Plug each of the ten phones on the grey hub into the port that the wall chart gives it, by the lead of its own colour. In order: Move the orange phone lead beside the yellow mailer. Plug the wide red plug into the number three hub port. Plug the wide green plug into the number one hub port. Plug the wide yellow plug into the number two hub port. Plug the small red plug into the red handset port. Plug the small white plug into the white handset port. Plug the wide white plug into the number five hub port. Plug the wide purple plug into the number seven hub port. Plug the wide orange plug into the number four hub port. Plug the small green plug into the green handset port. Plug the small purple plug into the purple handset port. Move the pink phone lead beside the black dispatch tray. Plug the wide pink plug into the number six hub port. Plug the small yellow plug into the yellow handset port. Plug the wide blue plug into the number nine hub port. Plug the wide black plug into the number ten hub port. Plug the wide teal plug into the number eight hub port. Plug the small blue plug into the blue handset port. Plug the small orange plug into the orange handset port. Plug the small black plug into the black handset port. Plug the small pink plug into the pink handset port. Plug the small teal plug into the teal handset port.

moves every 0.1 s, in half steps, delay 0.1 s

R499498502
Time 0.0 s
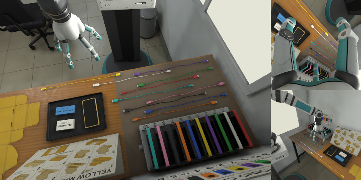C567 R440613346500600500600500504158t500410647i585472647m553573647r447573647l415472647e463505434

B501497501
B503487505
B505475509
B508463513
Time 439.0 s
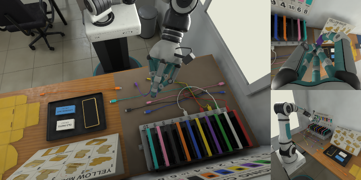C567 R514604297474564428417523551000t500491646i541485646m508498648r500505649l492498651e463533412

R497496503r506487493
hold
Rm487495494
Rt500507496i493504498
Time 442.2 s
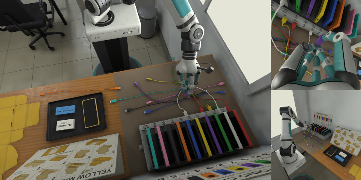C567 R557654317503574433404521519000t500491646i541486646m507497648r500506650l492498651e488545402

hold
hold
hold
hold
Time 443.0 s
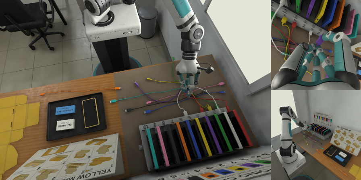C567 R557654317503574433404521519000t500491646i541486646m507497648r500506650l492498651e488545402

hold
hold
hold
hold
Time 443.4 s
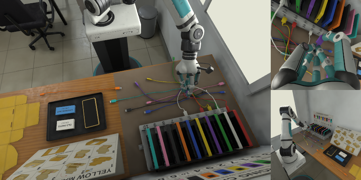C567 R557654317503574433404521519000t500491646i541486646m507497648r500506650l492498651e488545402

hold
hold
hold
hold
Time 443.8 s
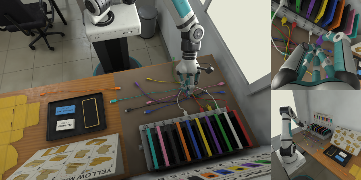C567 R557654317503574433404521519000t500491646i541486646m507497648r500506650l492498651e488545402

hold
hold
hold
hold
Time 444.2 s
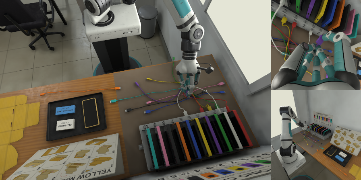C567 R557654317503574433404521519000t500491646i541486646m507497648r500506650l492498651e488545402

hold
hold
hold
hold
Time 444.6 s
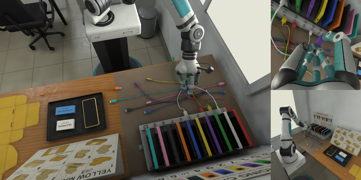C567 R557654317503574433404521519000t500491646i541486646m507497648r500506650l492498651e488545402

hold
hold
hold
hold
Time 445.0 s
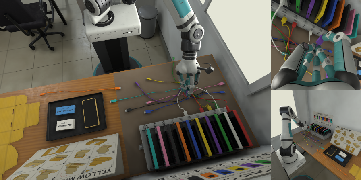C567 R557654317503574433404521519000t500491646i541486646m507497648r500506650l492498651e488545402

hold
hold
hold
hold
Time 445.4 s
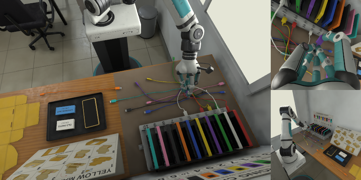C567 R557654317503574433404521519000t500491646i541486646m507497648r500506650l492498651e488545402

hold
hold
hold
hold
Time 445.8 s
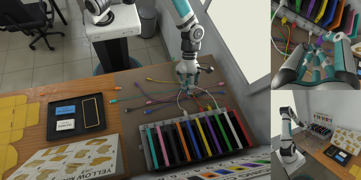C567 R557654317503574433404521519000t500491646i541486646m507497648r500506650l492498651e488545402

hold
hold
hold
hold
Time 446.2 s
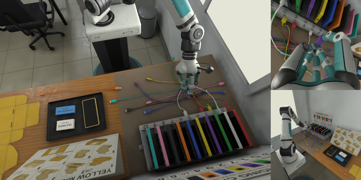C567 R557654317503574433404521519000t500491646i541486646m507497648r500506650l492498651e488545402

hold
hold
hold
hold
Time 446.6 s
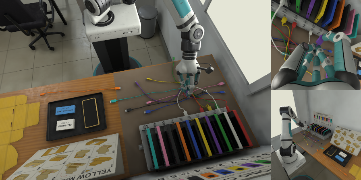C567 R557654317503574433404521519000t500491646i541486646m507497648r500506650l492498651e488545402

hold
hold
R489520497500496502500
R481542488501492504500
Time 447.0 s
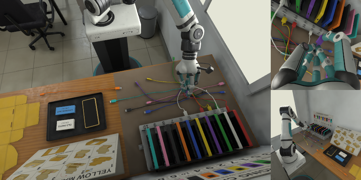C567 R557654317503574433404521519000t500491646i541486646m507497648r500506650l492498651e488545402

R475558481503488503500
R472564480502488501500
R466566478502488501500
R463564474503486503500
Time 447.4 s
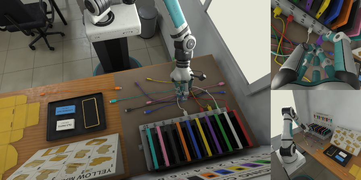C567 R552668312507576435402518511000t500491646i541486646m507497648r500506650l492498651e490549395

R460560471501486504500
R457556469501488504500
R455552470503488503500
R460546473502490501500
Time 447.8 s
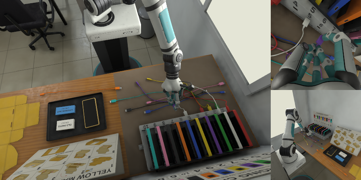C567 R544682305510577437401515502000t500491646i541486646m506497648r500506650l493498651e490554387

R470534481500492502500
R481520488
R488508495500498500500
hold
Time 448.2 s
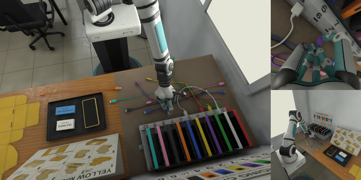C567 R538688302512578438401514497000t500491646i541486646m506497648r500506650l493498651e490556383

hold
hold
hold
hold
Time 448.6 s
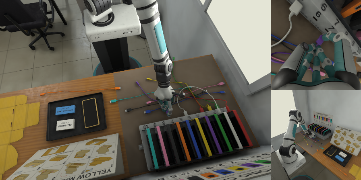C567 R538689301513578438401514497000t500491646i541486646m506497648r500506650l493498651e490556383

hold
hold
hold
hold
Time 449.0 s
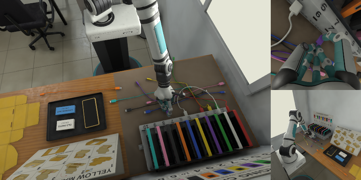C567 R538689301513578438401514497000t500491646i541486646m506497648r500506650l493498651e490556383

hold
hold
hold
hold
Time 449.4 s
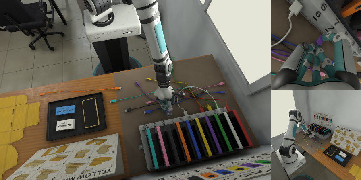C567 R538689301513578438401514497000t500491646i541486646m506497648r500506650l493498651e490556383

hold
hold
R499500496500498498500
R500502490501498496500
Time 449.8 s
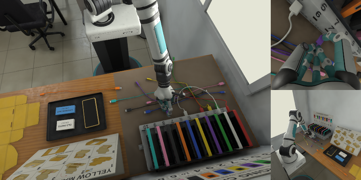C567 R538689301513578438401514496000t500491646i541486646m506497648r500506650l493498651e490557383

R501504485501496496500
R502506485501496496500
R501506489
R500506492
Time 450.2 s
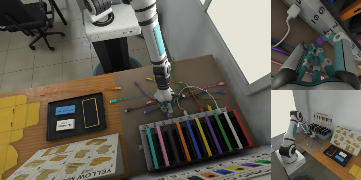C567 R539689298517578439402517495000t500491646i541486646m506497648r501506650l493498650e489557381

R500506492
R500506492
R501506494
R500506492
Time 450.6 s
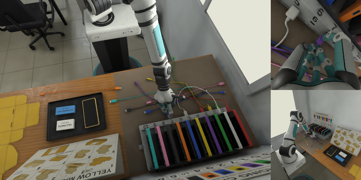C567 R539689297517578439402517495000t500491646i541486646m506496648r501506650l493498650e489558380

hold
hold
hold
Rl518505490
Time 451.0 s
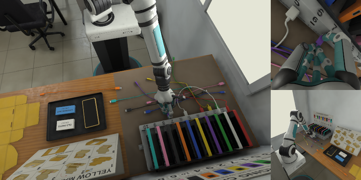C567 R539689297517578439402517494000t500491646i540487646m505496647r501507649l494499650e489558380

hold
hold
hold
hold
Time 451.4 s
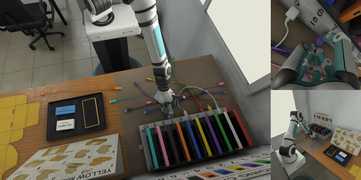C567 R539689297517578439402517494000t500491646i540487646m505496647r502507649l494499650e489558380

hold
hold
hold
hold
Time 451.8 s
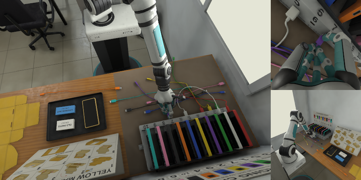C567 R539689297517578439402517494000t500491646i540487646m506496647r502507649l494499650e489558380

hold
hold
hold
hold
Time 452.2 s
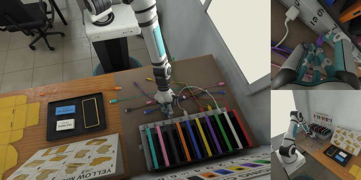C567 R539689297517578439402517494000t500491646i540487646m505496647r501507649l494499650e489558380

hold
hold
hold
hold
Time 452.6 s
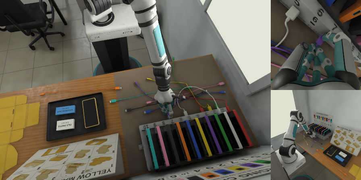C567 R539689297517578439402517494000t500491646i540487646m505496647r501507649l494499650e489558380

hold
hold
hold
hold
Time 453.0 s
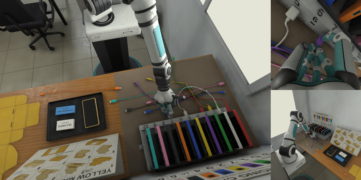C567 R539689297517578439402517494000t500491646i540487646m505496647r501507649l494499650e489558380

hold
hold
hold
hold
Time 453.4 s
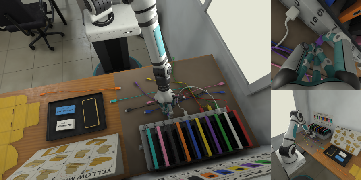C567 R539689297517578439402517494000t500491646i540487646m505496647r501507649l494499650e489558380

hold
hold
hold
hold
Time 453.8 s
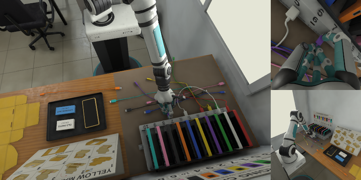C567 R539689297517578439402517494000t500491646i540487646m505496647r502507649l494499650e489558380

hold
hold
hold
hold
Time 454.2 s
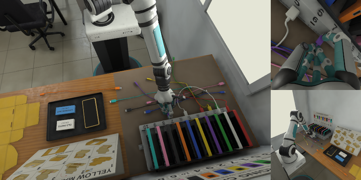C567 R539689297517578439402517494000t500491646i540487646m505495647r502507649l494499650e489558380

hold
hold
R499504494
R497504497
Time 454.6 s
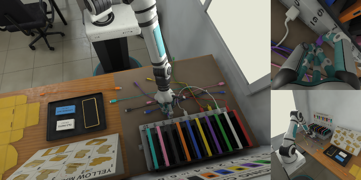C567 R539689297517578439402517494000t500491646i540487646m506495647r502507649l494499650e489558380

R496504499
R496502501506500501500
R496498501513500503500
R496494501516500504500
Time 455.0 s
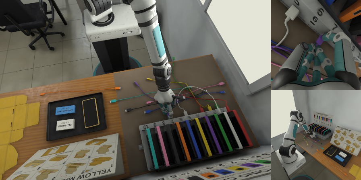C567 R539689297516581443401516495000t500490646i541486646m506495647r502507649l494499650e488557380

R500492500513500503500
R502492500510500500500
hold
R501498496
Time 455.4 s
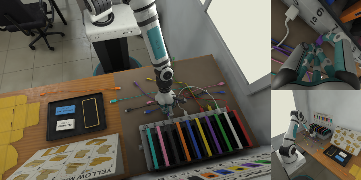C567 R539688298515585449401516497000t500491646i541487646m506495647r502507649l494499650e487557380

R501498494
hold
hold
hold
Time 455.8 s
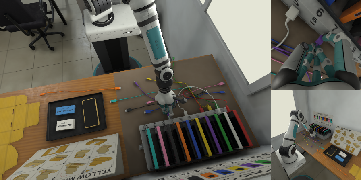C567 R539688297515584449401516496000t500491646i540488646m506495647r502507649l494499650e487557380

R501498496
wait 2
R500498500
R499498502500500502500
R497500503498500507500
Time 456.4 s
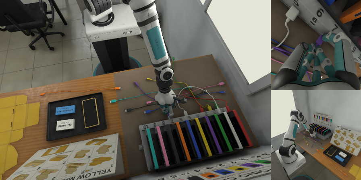C567 R539688298515585449401516497000t500491646i541488646m506495647r502507649l494499650e487557380

R499500502495500512500
R499500502494500516500
R498498500494500516500
R498498499
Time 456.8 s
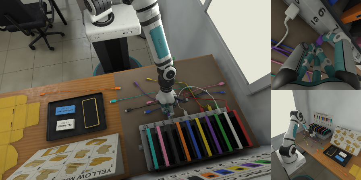C567 R539688298507584445400506496000t500491646i541487646m506495647r502507649l494499650e490558381

hold
R499498496
hold
R499498496
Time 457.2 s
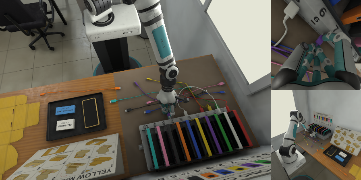C567 R539688297505583445400504496000t500491646i541487646m506495647r502507649l494499650e490559381

hold
hold
hold
hold
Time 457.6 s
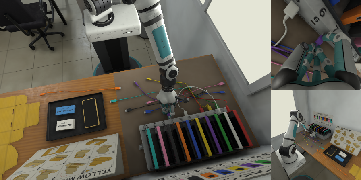C567 R539688297505583445400504496000t500491646i540487646m506495647r502507649l494499650e490559381

R500498498
R498498500
hold
hold
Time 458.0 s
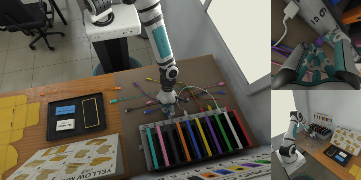C567 R539688297505583445400504496000t500491646i541487646m506495647r502507649l494499650e490558381

R498498499
R497498497
hold
R499498494500500500500
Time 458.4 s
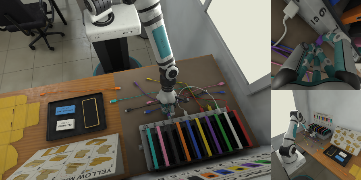C567 R538688297505583445400504496000t500491646i540487646m506495647r502507649l494499650e490558381

hold
hold
hold
hold
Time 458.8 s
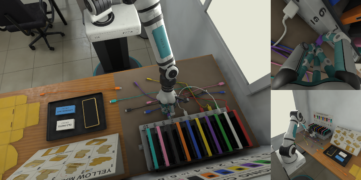C567 R538688297505583444400504496000t500491646i540487646m506495647r502507649l494499650e490559381

hold
hold
R499500496
R497504495493500498500
